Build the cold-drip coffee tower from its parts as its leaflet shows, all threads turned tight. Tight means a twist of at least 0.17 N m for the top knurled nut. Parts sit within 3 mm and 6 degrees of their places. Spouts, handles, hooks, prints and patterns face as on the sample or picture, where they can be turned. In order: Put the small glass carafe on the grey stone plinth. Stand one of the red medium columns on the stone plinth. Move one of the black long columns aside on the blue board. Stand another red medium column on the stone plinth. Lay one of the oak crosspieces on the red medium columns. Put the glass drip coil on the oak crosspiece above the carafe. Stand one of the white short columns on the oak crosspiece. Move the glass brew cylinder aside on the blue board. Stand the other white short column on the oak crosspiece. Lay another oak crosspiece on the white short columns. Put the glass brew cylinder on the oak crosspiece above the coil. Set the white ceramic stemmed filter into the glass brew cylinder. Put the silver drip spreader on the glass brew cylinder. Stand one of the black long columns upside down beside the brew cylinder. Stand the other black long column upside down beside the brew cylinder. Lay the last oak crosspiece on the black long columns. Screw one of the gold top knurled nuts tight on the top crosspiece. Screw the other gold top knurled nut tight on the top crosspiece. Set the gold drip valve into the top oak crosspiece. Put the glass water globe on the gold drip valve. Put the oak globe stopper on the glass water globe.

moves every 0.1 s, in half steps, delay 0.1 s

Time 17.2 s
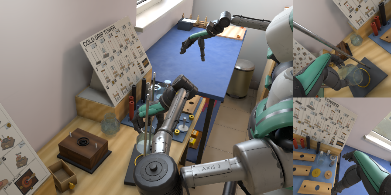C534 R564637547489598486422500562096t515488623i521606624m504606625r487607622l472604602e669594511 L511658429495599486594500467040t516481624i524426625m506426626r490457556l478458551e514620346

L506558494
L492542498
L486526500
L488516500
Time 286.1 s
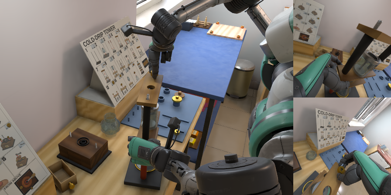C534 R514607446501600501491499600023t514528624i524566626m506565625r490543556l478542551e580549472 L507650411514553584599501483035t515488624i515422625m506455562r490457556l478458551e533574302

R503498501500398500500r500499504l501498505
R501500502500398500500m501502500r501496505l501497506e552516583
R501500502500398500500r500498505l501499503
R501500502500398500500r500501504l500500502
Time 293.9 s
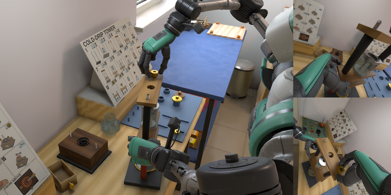C534 R514607445501600502411502454029t515525624i524569625m506569625r490540565l478540558e599569511 L507650411514553584599501483035t515488624i515422625m506455562r490457556l478458551e533574302

R497502499499400498500l500500501e449546490
R499500498499400498500
R499500498500400500500l500499501e432526463
R499500498500400500500
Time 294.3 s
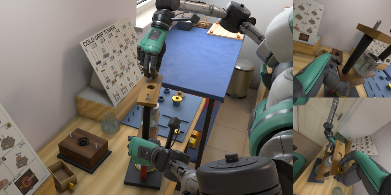C534 R514607445501600501464502407029t515525624i524569625m506569625r490540566l478540559e589579509 L507650411514553583599501483035t515488624i515422625m506455562r490457556l478458551e533574302

R498500497500398500500
R499502498500402500500e428504430
R499502498502416499500
R499500498502434499500
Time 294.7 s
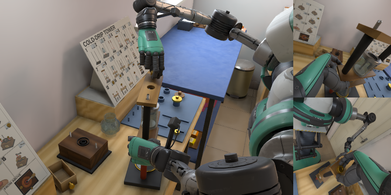C534 R514607445500600500534500406029t515525624i524569625m506569625r490540566l478539560e574582498 L507650411514553584599501484035t515488624i515422625m506455562r490457556l478458551e533574302

R500500500502462499500
hold
hold
hold
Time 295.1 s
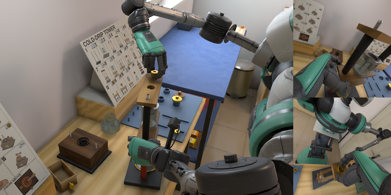C534 R513607445501600500561500421029t515525624i524569625m506569625r490540566l478539560e568582490 L507650411514553584599501483035t515488624i515422625m506455562r490457556l478458551e533574303

R502500499501504502500t500502500i500499500m500498500
R501500497501506502500t500505500i500495500m500495500
R500498500500508500500
R500498500500508500500t500504500i500495500m500495500
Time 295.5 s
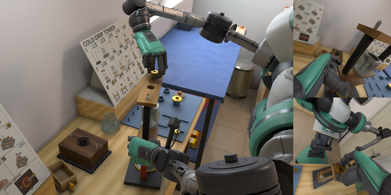C534 R514607445500600501559501419025t515527624i524567625m506567625r490540566l478539560e569582491 L507650411514553584599501483035t515488624i515422625m506455562r490457556l478458551e533574302

R500500500500508500500t500504500i500499500m500495500
R500500500500512500500t500499500m500495500
R498500501500522500500t500503499i500497499m500499499
R499500503500536500500t501509498i499494499m500497498r500500498l501501498e524494530
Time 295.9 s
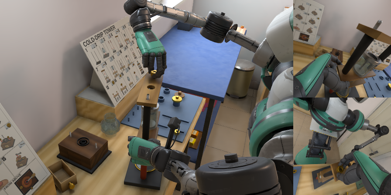C534 R514607445501600501554501416019t515529625i524565626m506562626r490540566l478539560e570582492 L507650411514553584599501483035t515488624i515422625m506455562r490457556l478458551e533574302

R499500503500556500500t501514496i499493498m500495497r500500497
R501500502500574500500t502513496i499493498m500494497r500500497l501501497
R501500502498582501500t502514496i498492497m500493497r500500497e562492558
R501498502498584501500t503515495i498491497m500492497r500500497l500500498
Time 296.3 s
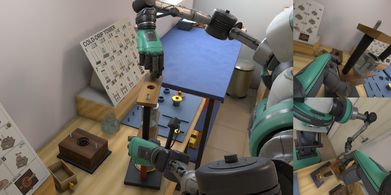C534 R514607445501600502519501402016t514531624i524563625m506562625r490540563l479540557e577582500 L507650411514553584599501483035t515488624i515422625m506455562r490457556l478458551e533574302

R503498501498584501500r500500497l500500498
R503498501500584500500m499493497r500500497l500500498e563478536
R503498501500584500500l500501498
R502498499499584503500r500501497l500501498e552460515
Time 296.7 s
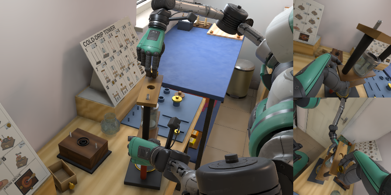C534 R514608445502600501460502408016t514531624i524563625m506561625r490540560l479540554e590578509 L507650411514553584599501483035t515489624i515422625m506455562r490457556l478458551e534574302

R502498499499584503500
R502498499500582500500l500501498
R501498497500582500500r499501499
R501498497500584500500e516442476
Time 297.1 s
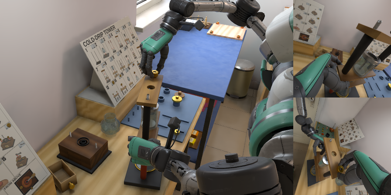C534 R514608446502600501415502447016t514531624i524563625m506561625r490541557l478541552e599570511 L507650411514553583599501483035t515488624i515422625m506455562r490457556l478458551e533574302

R501498497500584500500
R501498497500584500500t505516496r500501499
R500498496503584501500e480442446
R500498496503586501500
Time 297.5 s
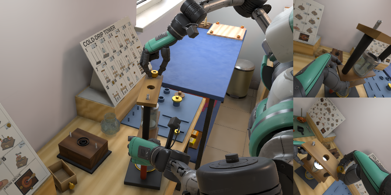C534 R514608446501600500400501503016t513531624i524563625m506561624r490542556l478542551e600559505 L507650411514553584599501483035t515488624i515422625m506455562r490457556l478458551e533574302

R500498496502586499500
R498498497500582500500t508516495m500494498e465460430
R498498497502562499500
R499498498502542499500
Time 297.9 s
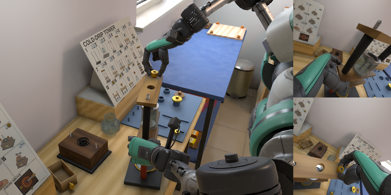C534 R514608446501600500419500559016t512531624i524563625m505561625r490543556l478542551e594550492 L507650411514553584599501484035t515488624i515422625m506455562r490457556l478458551e533574302

R499498498502532499500
R499498498500530500500
R499498498500528500500t510516495
R499498498502528499500
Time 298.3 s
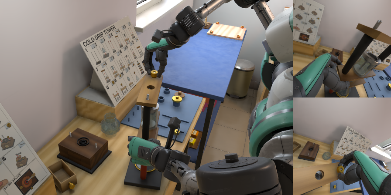C534 R514608445500600501437500578016t512531624i524563625m506561625r490543556l478542551e590547486 L507650411514553584599501484035t515488624i515422625m506455562r490457556l478458551e533574302

R500500500500498500500
hold
hold
hold
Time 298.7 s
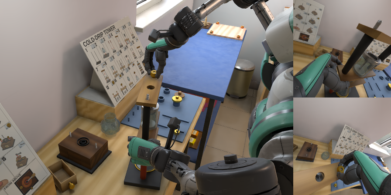C534 R514608445500600500440500580016t516532624i524562625m505561625r490543556l478542551e590548485 L507650411514553584599501483035t515488624i515422625m506455562r490457556l478458551e533574302

hold
R500498500502498499500t503513496i498493498
R498498501501496497500t501506498i499497499m500497499
R498498501502492499500t500499500i500501500m500501500
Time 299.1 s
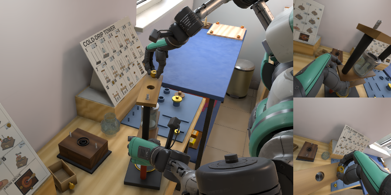C534 R514608445500600501439499580016t516532624i524563625m505561625r490543556l478542551e589548485 L507650411514553584599501484035t515488624i515422625m506455562r490457556l478458551e533574302

R500498500500488500500
R500500500500476500500t501499500i500502500m500502500
R500500500500462500500t500498500i500502500m500503500e519508531
R500500500500442500500t500496500i500504500m500505500r500500501
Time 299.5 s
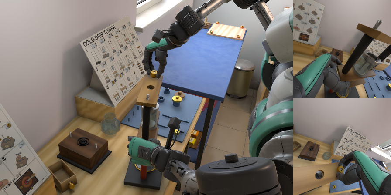C534 R514607445501600501432500573020t516529624i524565625m505563625r490543556l478542551e590548488 L507650411514553584599501484035t515488624i515422625m506455562r490457556l478458551e533574302

R501498502500426500500t499496500i500503500m500505500r500498503l500500503
R499500503499418498500i500502500m501503500r500498506l501498505e534542566
R499500503498418501500t499499500r500499504l500499503
R500500500498416501500l501498504
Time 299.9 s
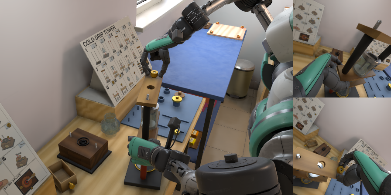C534 R514608446502600502405501533028t516525624i524568625m506568625r490541559l478541554e596554499 L507650411514553584599501484035t515488624i515422625m506455562r490457556l478458551e533574302

R501498502500418500500r500500502l500499504e518550548
R499500503500430500500l501499503
R498500501498446501500r500500502l500500502
R498502501500468500500r500500502
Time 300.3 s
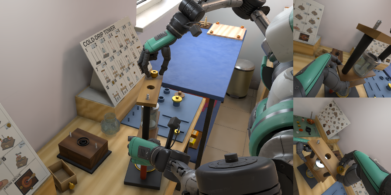C534 R514607445501600501403502477029t515525624i524568625m506568625r490540563l478539558e600564508 L507650411514553583599501484035t515488624i515422625m506455562r490457556l478458551e533574302

Rr500500502
R500498500500498500500r500500502
hold
R502500499t500503500i500498500m500497500
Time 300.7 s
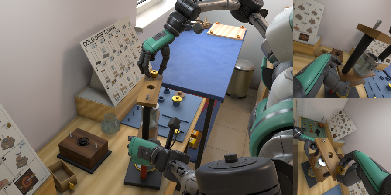C534 R514608445501600501407501463029t515525624i524568625m506568625r490540565l478539559e600567510 L507650411514553584599501484035t515488624i515422625m506455562r490457556l478458551e533574302

R502500499499504498500t500505500i500496500m500495500
R502500499499506498500i500496500m500495500
R501500497500508500500t500504500i500495500m500495500
R501500497500508500500t500504500i500495500m500495500
